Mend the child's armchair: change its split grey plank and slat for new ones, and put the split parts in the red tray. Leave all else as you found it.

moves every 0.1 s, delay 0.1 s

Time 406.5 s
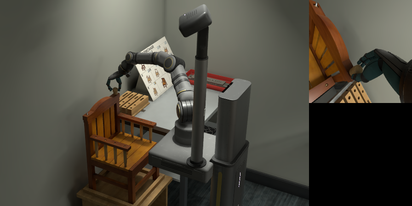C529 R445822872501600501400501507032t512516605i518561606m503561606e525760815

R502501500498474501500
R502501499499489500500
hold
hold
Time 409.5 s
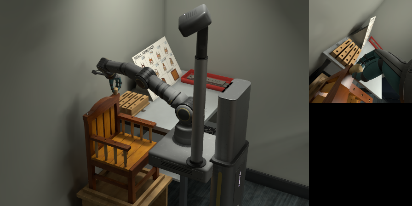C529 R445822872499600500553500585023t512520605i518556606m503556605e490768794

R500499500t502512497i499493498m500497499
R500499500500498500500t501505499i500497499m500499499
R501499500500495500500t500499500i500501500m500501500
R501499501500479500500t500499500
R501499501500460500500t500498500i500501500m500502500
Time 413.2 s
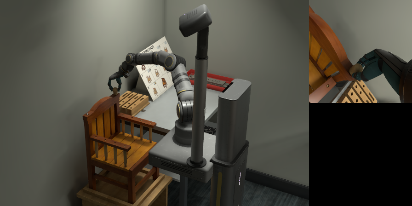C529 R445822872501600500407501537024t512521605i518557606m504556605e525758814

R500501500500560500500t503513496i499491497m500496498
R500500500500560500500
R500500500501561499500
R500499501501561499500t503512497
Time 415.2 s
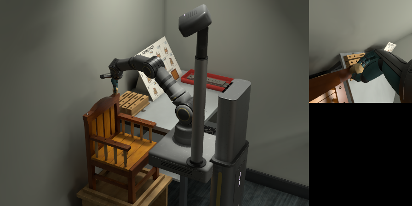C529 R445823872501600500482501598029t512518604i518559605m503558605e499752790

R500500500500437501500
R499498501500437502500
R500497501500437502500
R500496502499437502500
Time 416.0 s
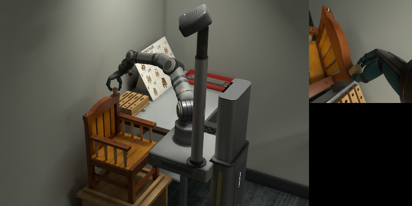C529 R445822872500600501400500492031t512517604i517560605m503560605e524765818

R501502499499489500500
hold
hold
hold
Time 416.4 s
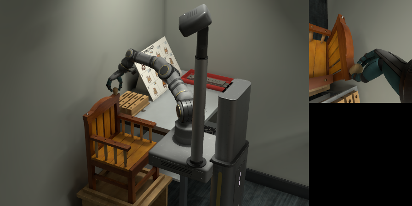C529 R445822872500600500403500476030t512518604i517560605m503560605e518774819

R500499500500501500500t500505500i500495500m500496500
R500498500500502500500
R500498500500504500500t500505500i500495500m500496500
R500499500500505500500t500499500i500500499m500496501
R500499500500508500500m500496501
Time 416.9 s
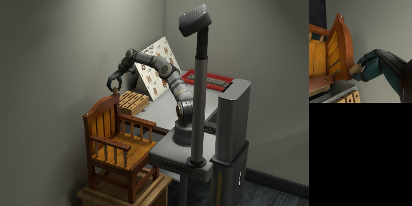C529 R445822872500600500402500479026t512519605i518558606m503557605e519773819

R500499500500514500500t501504499i500497499m500501500
R500499500500529500500t501510498i500494499m500500498
R501500500500545500500t501512498i500493499m500499498
R501500499500556500500
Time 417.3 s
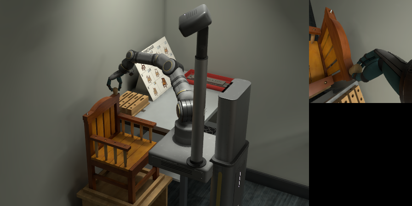C529 R445822872500600500400500503025t512519604i518556605m503556605e523767818

R500501499500560500500t502510498
R500501500500560500500t503511498i499492499m500497500
R500501500500560500500t504511497i499491498
R500500500500560500500t504512497m501496499
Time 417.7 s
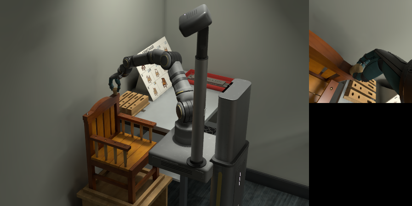C529 R445822872500600499427501568023t511521604i518557606m503556605e520750806

R500500500501561499500i499490497
R500499501501561499500
R500499501501561498500e457531485
R499499501501561499500
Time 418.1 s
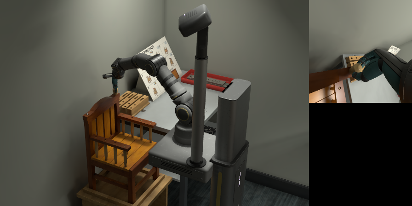C529 R446822872499600499492501600023t513521604i518557605m504556605e502750791

R499499500501557499500
R499499499501540499500
hold
hold
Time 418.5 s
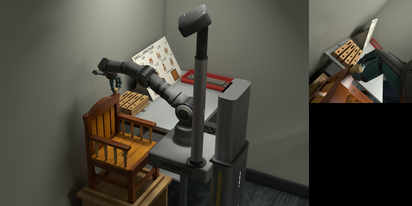C529 R446822872499600500551501586023t512520604i517556605m504555605e491765793

hold
R500499499500500499500
hold
hold
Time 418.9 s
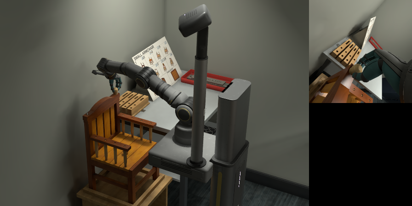C529 R446822872500600500552500585023t512520604i517556605m504556605e491767794

R500499500500498500500t502510498i500493498m500498499
R500499500500493500500t501503500i500498500m500499500
R500499500500475500500t500499500i500501500m500501500
R500499500499456500500t500499500i500501500
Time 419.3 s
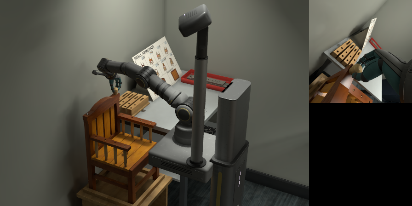C529 R446822872500600500548500588025t512520605i518557605m504556605e491766793

R500500499499442500500t500498500i500502500m500502500
R501500499499438500500i500502500m500502500
R500501499500437501500m500502500
R500500500500437501500
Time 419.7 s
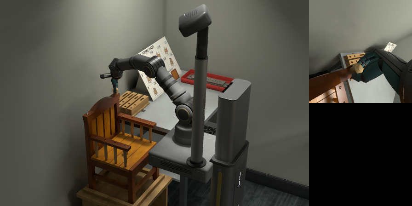C529 R445822872501600499482501598029t512518605i518560605m504558605e500751790

R500500501500437501500
R500498501500437501500
R500497501499436501500
R500496502499437502500
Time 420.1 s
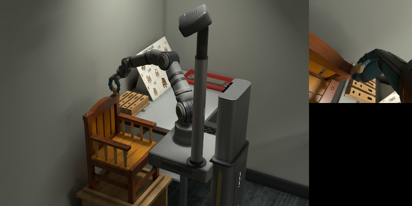C529 R445823871502600500419502558030t512517605i518560605m504560605e517749803

R501497503499442502500
R501498503499448502500m500501500
R502500501499458501500t500501500
R502501500498473501500
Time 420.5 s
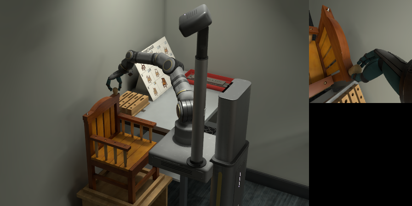C529 R445821872501600501400501493031t512517605i518560605m504560605e523765817

hold
hold
hold
R500500500500502500500t500503500i500498500m500499500
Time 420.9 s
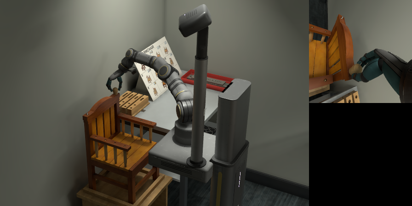C529 R445822872500600500403500476030t512518605i518560605m504560605e518774819

R500501500t500506500i500495500m500495500
R500500500500504500500t500506500i500495500
R500500500500505500500t500501500i500499500m500495500
R500500500500509500500t500503499i500498499m499500500
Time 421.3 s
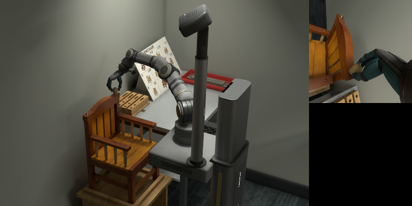C529 R445822872500600500402500479025t512520605i518558606m504557605e519773819

R500500500500514500500t501508498i500495499m500499499
R500500500500529500500t501512497i500493498m500498499
R500500500500545500500t502515497i499491498m501496499e517454482
R500500499500556499500
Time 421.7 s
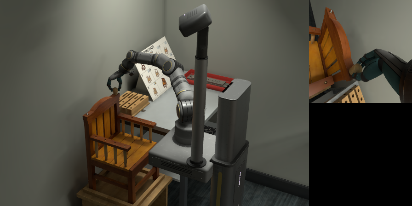C529 R445822872500600500400500503024t512520605i518557605m503556605e523767818

R500501499500560499500t503514497m500497499
R500501500500560500500
R500501500500560500500
R500500500500560500500
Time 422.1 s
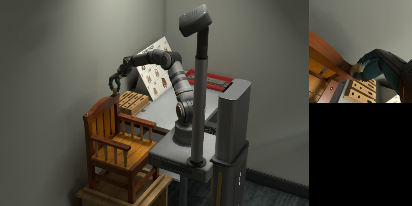C529 R445822872500600499427501568023t511521605i518557605m503556605e520750806

R500500500501561499500
R500499501501561499500
R500499501502561499500
R500499501501561499500
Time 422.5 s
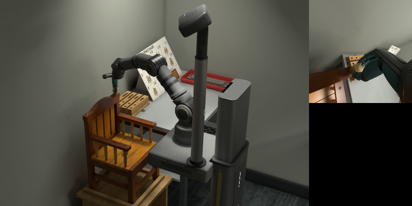C529 R446822872499600498492502600023t512521605i518557606m503556605e502750791

R499499501501557498500
R499500500501540498500
hold
hold
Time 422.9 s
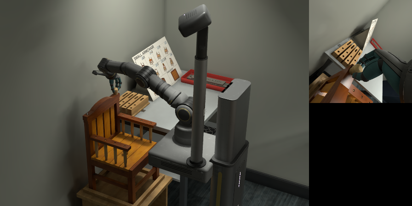C529 R445822872499600500551500586023t511520605i517556605m503556605e491766793

hold
hold
R500499500499498500500t502507499i500496499m500499500
R500499500499493500500t499500500i500499500m500499500
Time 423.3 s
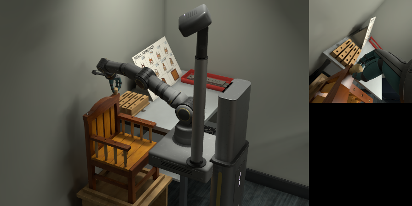C529 R445822872500600500552500585023t511521605i517556605m503556605e490768793

R500499500500476500500t500499500i500501500m500501500
R500500500500458500500t500498500i500502500m500502500
R501500499500445500500t500498500i500502500m500503500e533450492
R501500499500440500500t500498500i500503500m500503500
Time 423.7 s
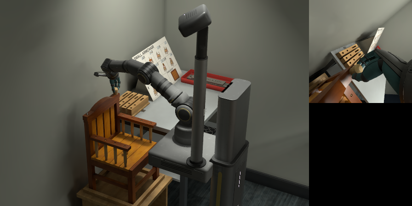C529 R445822872500600500522500598028t511518605i518558606m503558605e493760790

R501500499500439501500t500498500
R500500500499439501500
R500500500499439501500t501500500
R500499501500439501500
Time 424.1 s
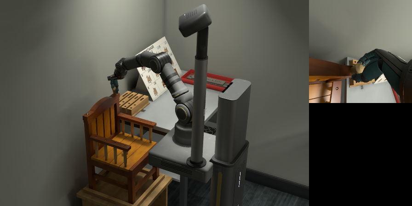C529 R445823871501600499450501587032t511516605i518561606m503560605e508748795

R500497501500439501500
R500496502500439502500
R500496503499439502500
R501497503498442502500
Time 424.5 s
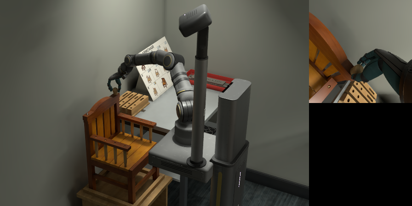C529 R445822871502600501405501530032t512517605i518561606m503560605e524754811

R502499502498460501500t501501500
R502501501499479501500t500501499
hold
hold
